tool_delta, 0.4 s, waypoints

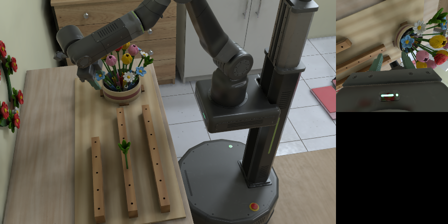R -250 825 1027, 19 93 32, 4 -34 94, 53. Base. Camera 1030, 0 69 72, 100 0 0

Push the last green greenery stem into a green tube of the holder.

R430368462525517480500 B500500500
